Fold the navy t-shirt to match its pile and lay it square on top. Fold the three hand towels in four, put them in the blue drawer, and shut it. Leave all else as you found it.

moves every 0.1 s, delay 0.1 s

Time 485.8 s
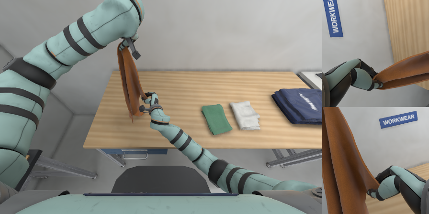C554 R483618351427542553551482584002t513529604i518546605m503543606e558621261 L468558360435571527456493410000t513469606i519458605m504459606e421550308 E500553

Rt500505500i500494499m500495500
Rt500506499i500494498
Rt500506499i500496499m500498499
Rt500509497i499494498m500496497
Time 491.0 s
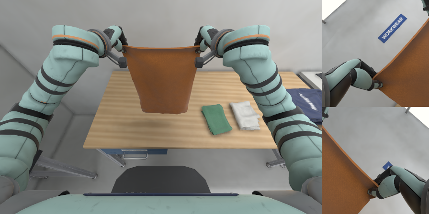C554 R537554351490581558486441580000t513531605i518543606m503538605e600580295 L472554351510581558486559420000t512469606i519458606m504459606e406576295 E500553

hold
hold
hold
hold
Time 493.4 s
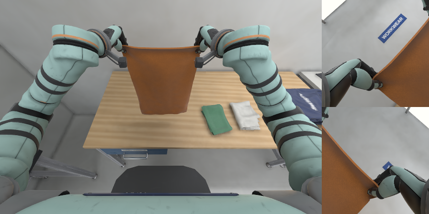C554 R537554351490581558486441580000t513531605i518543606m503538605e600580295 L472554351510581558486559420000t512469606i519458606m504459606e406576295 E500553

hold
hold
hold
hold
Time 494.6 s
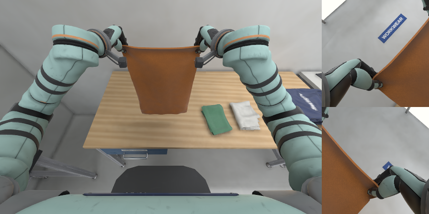C554 R537554351490581558486441580000t513531605i518543606m503538605e600580295 L472554351509581558486559420000t512469606i519458606m504459606e406576295 E500553

hold
hold
hold
hold
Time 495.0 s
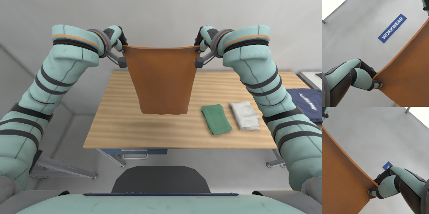C554 R537554351490581558486441580000t513531605i518543606m503538605e600580295 L472554351510581558486559420000t512469606i519458606m504459606e406576295 E500553

hold
R500500493498500499500 L500500493499500500500
R500502486496500499500 L500502486497500500500
R501505479495500499500 L500505479494500501500
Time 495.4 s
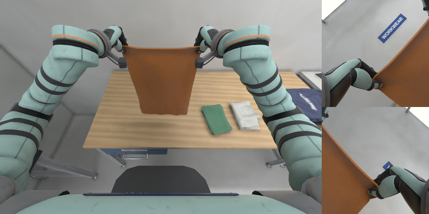C554 R537554350490582557486442580000t513531605i518543606m503538605e600580295 L472554350510582557486558420000t512469606i519458606m504459606e406576295 E500553

R501509475493500499500 L500509475492500502500
R501514476490500498500 L500514476491500502500
R500518480489500498500 L499518480489500502500
R500523488490500498500 L499523489490500502500
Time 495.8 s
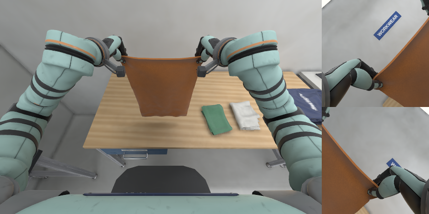C554 R537559341492587548485451586000t513531605i518543606m503538605e601580295 L472559341508587548485549414000t512469606i519458606m504459606e406576295 E500553

R500527496493500498500 L500527496493500501500e499516492
R500528501496500499500 L500528500496500501500e501522490
R500527504498500500500 L500527504
R501523511 L500523511
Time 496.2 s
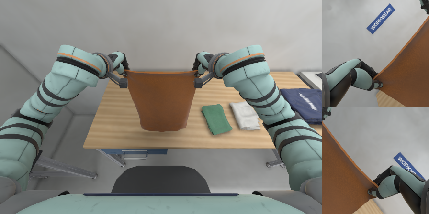C554 R537571338494592538484461591000t513530605i518543606m503538605e602585291 L472571338506592538484539409000t512469606i519458606m504459606e405582291 E500553

R501519518501499500500 L500519517
R501517522 L500517522501500500500
R501515524502500500500 L500515525502500499500
R500515525 L499515525
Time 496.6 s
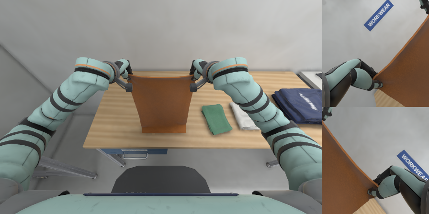C554 R537580345494592538484461591000t513530605i518543606m503538605e602591287 L472580345506592538484539409000t512469606i519458606m504459606e405588288 E500553

R500515524502500501500 L499515523502500500500
R501516522503500501500 L499516522503500500500
R501518521503500500500 L500517521
R501518521503500500500 L500518521503500500500
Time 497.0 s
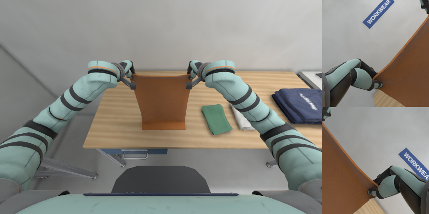C554 R537588356493591540484460590000t513530605i518543606m503538605e601593285 L472588356506591540485541410000t512469606i519458606m504459606e406590286 E500553

R501518522503500500500 L499519521503500499500
R501519522503500500500 L499519521503500499500
R500519521503500501500e498500500 L499518521503500500500
R500519520503500501500e497500501 L500518521503500500500
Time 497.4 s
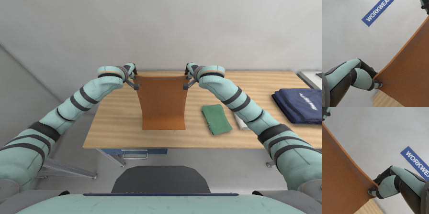C554 R537597366493590543484457589000t513530605i518543606m503538605e600595285 L472597366507590543485543411000t512469606i519458606m504459606e408592286 E500553

R501519520 L500519520
R501521520503499500500 L499521519503501500500
R501521519 L500520519503501499500
R501521518503500500500 L500521518503500499500
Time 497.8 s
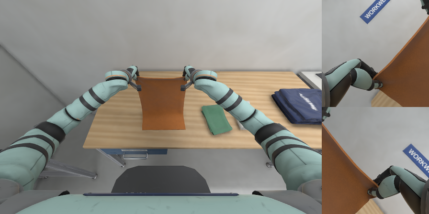C554 R537606375492589545485454587000t513531605i518543606m503538605e598595286 L472606375507589546485546413000t512469606i519458606m504459606e410594286 E500553

R501521517503500500500 L499521517503500500500
R501523516503500500500 L500522517503500500500
R500523516503500501500 L500522516503500499500e511503504
R501523516503500501500 L500523516503500499500e511503504
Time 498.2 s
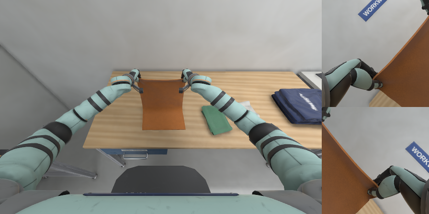C554 R537617383492587548485451586000t513531605i518543606m503538605e594597286 L472617383508587548485549414000t512469606i519458606m504459606e415596287 E500553

R501522515503500500500 L499522515503500500500e513504504
R500518511503500500500 L499518511503500500500e513504503
R500512507 L499512507
R501506503 L500506503
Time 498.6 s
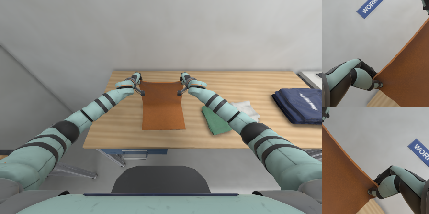C554 R537627390491586551486448584000t513531605i518543606m503538605e588599287 L472626390509585552486552416000t512469606i519458606m504459606e420598288 E500553

hold
R500498499501500499500
hold
hold
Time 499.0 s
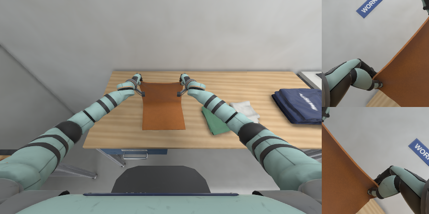C554 R537629391491585552485447584000t513531605i518543606m503538605e587600288 L472629391509585552486553416000t512469606i519458606m504459606e421598289 E500553

R501498499
hold
hold
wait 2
R501503495 L500502494501500500500
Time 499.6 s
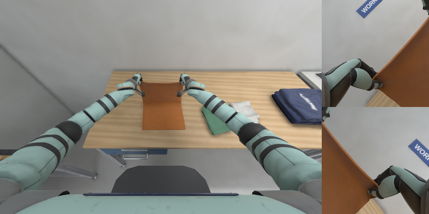C554 R537629391491585552485447584000t513531605i518543606m503538605e587600288 L472629391509585552486553416000t512469606i519458606m504459606e421598289 E500553

R501508491501500501500 L500507490
R501512486502500501500 L500513485502500500500
R502516482503500500500 L501517481503500500500
R502518480503500500500 L502517479503500499500
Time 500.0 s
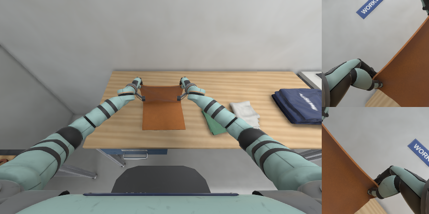C554 R537633387491584554486446583000t513531605i518543606m503538605e587603284 L472633386509584554486555417000t512469606i519458606m504459606e421602285 E500553

R502518479503500501500 L501518478503500499500
R502518479503499501500 L501518478503500500500
R502518479503499500500e502513480 L502518479503500500500
R502517479 L502517479
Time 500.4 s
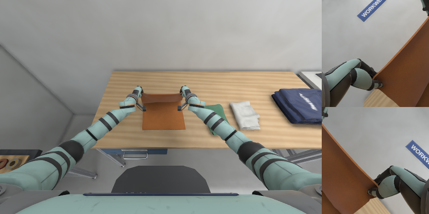C554 R538642378490581557486442580000t513531605i518543606m503538605e587611274 L473642377509581558486558420000t512469606i519458606m504459606e422610275 E500553

R503517479502500501500 L501517478502499500500
R502517478503499501500 L501517478503499499500e506513477
R502517477503499500500 L502517477503499499500e506512477
R502516477 L502517477
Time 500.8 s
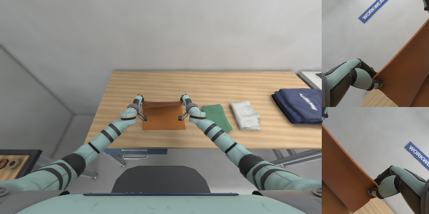C554 R539650369489579560485439578000t513531605i518543606m503538605e587617264 L474650368510579560488561422000t512469606i519458606m504459606e424617265 E500553

R503517478502500501500 L501517478502500500500
R502517478503499501500 L501516478503499500500
R502516478503499500500 L502516477503499500500
R502515477502500500500 L501516477
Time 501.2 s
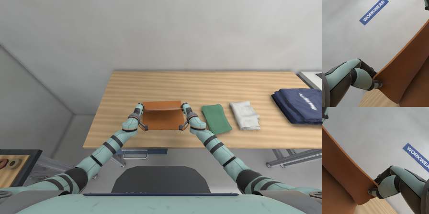C554 R540658360487577563485436575000t513531605i518543606m503538605e583622253 L475658359509577563489564424000t512469606i519458606m504459606e428622255 E500553

R502515477502500501500 L501516477502499499500
R501514479503499501500 L501516478503499499500
R502516479 L501516478
R502519477 L501517478501500500500
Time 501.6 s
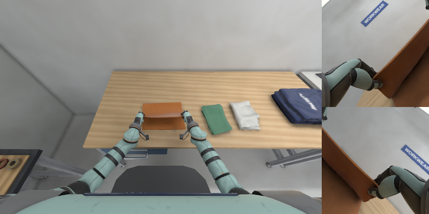C554 R540665351486575565485433573000t513531605i518543606m503538605e571627240 L476666349509575566490566426000t512469606i519458606m504459606e432625245 E500553

R502518478 L501517480
R502514483 L501513484
R502510489e491499494 L501510489
R501505495e498500497 L501504495
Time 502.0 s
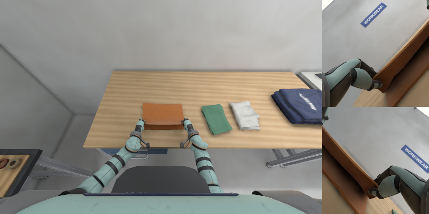C554 R542673343486575565485433573000t513531605i518543606m503538605e554627232 L477673341509574566490567426000t512469606i519458606m504459606e433626240 E500553

R501500498e500500499 L501500498
Re501500500
R500498500501500500500
hold
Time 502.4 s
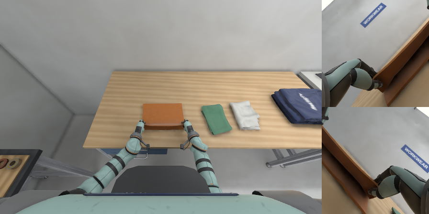C554 R541674342486574565485433573000t513531605i518543606m503538605e553626231 L476673341509574566490567426000t512469606i519458606m504459606e432626239 E500553

hold
hold
R501501497 L500501497
R501503495e504501497 L500504495
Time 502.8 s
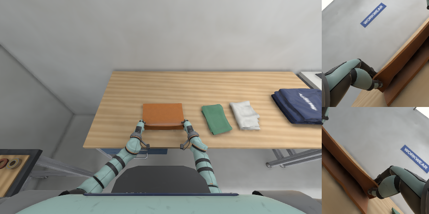C554 R541674342486574566485433572000t513531605i518543606m503538605e553626231 L477674340509574566490567426000t512469606i519458606m504459606e432626239 E500553

R501504494 L500505494
R501504494 L500504494
R501502496
hold
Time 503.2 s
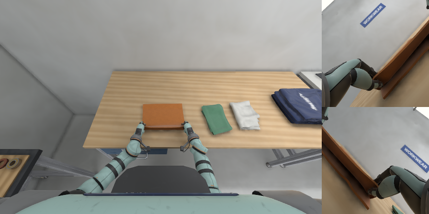C554 R542676339486574566485433572000t513531605i518543606m503538605e553626230 L477676338509574566490567426000t512469606i519458606m504459606e432626239 E500553

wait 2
Rt501514495i499490496m501498498 Lt502484494i498511495m500504497
Rt500504498i500500499m500508500e506500499 Lt501495497i499500499m500495499
Rt499493499i500512500m500517500 Lt501508499i499487501m500485500
Rt499488499i500515500m500519500 Lt500513499i499484500m500481501
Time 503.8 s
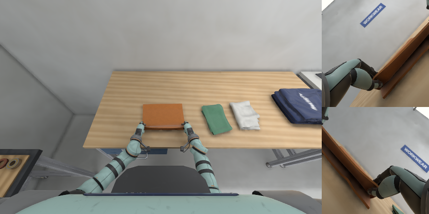C554 R542676339486574566485433572000t513531605i518544606m503539605e554626230 L477676338509575566490567426000t513468605i520457606m504458605e432626238 E500553

Rt499486500i500516499m500516500 Lt500514500i499482500m500485500
Rt500492500i500508499m500509500 L501499499t500508500i499491499m500493499
Lt500503500i499497499
hold
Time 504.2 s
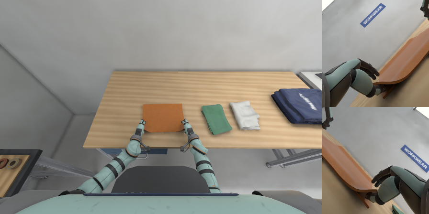C554 R542676339486574566485433573028t512519604i518560605m503559605e554627230 L477676338509574566490567426028t513481604i518439606m504440605e432626239 E500553

R500498499 L500498499i500501500
hold
Rt500501500m500499500 L500498499
R500498498e506501498
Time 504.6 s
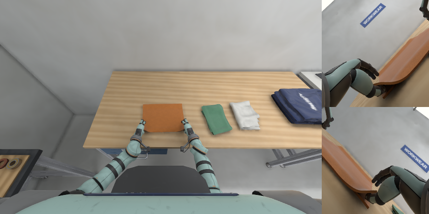C554 R542676339486574566485433572029t513518604i518560605m503560605e554627229 L477676338509575566490567426029t513481604i518440605m504440605e432626238 E500553

L500498499
L500498498
R500498499
Re506501499 L500498499
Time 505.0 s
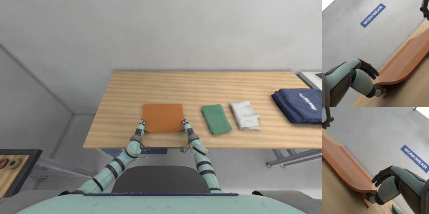C554 R542676339486574566485433572028t513519604i518560605m503559605e556627229 L477676338509575566490567426029t513481604i518440605m504440605e432626238 E500553

hold
hold
hold
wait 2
R499499500 L501499500
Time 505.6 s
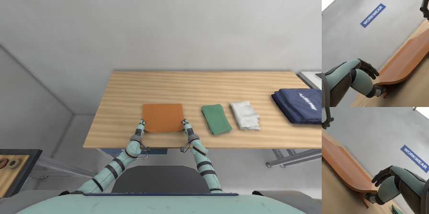C554 R542675339486574566485433572028t513519604i518560605m503559605e557627228 L477675337509575566490567426029t513481604i518440605m504440605e432626237 E500553

hold
L501499500
hold
hold
R502497495498499499500 L499497494499500500500
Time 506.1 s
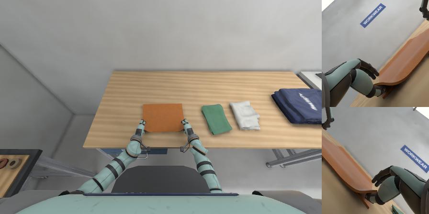C554 R541675339486574566485433572028t513519604i518560605m503559605e557627229 L477676338509574566490567426029t513481604i518440605m504440605e432626238 E500553

R503495489497498499500 L498496488498501500500
R503491484496497499500 L498492484495503501500
R503487483494496499500 L496488483493504502500e492498478
R501484487492494498500 L495483488493505502500e484496488
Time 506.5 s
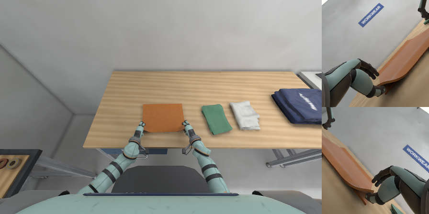C554 R542673334486578561481437576028t513519604i518560605m503559605e566627224 L476674332510578561487562423029t513481604i518440605m504440605e431626232 E500553

R500481493492493498500e572485519 L496479496493506502500
R501478497492493497500e564480527 L496476500492507502500
R500474499491492497500e556476533 L495475500491507502500
R499472499492492498500e547473534 L494474500491507502500
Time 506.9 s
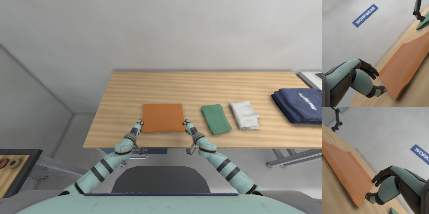C554 R542665330484585550471448580028t513519604i518560605m503559605e594621231 L474664330513585551478553418029t513481604i518440605m504440605e419623233 E500553

R499472499493493498500e537473532 L494473500492506502500
R500476500494495498500 L496477500494504501500
R500482500496496499500 L498483500496503501500
R499490500 L499491499
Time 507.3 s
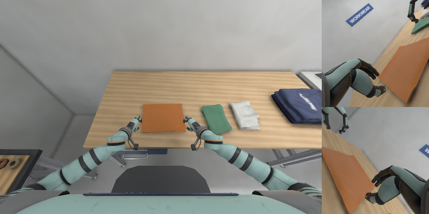C554 R542655329483590539463457582028t513519604i518560605m503559605e611611243 L472655329514590541470543415029t513481604i518440605m504440605e405615242 E500553

L499496499
hold
R500498500
R500497500500499500500t500496500i500503500m500504500 L500498500500501500500t500503500i500497500m500497500
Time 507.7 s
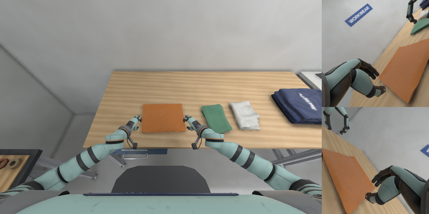C554 R542654329482591538462458582028t513519604i518560605m503559605e613609245 L472654329514591540469542415029t513481604i518440605m504440605e403614244 E500553

R496493500499497499500t500490500i500509500m500510500 L500494503499503501500t500509500i500491500m500491500
R492489499498493498500t500485500i500514500m500515500 L501489506498507501500t500514500i500486500m500486500
R488484499496489497500t500482500i500517500m500517500 L501484511497511502500t500517500i500483500m500483500
R484480499495486496500t500484500i500515500m500515500 L502481514496514503500t500516500i500485500m500485500
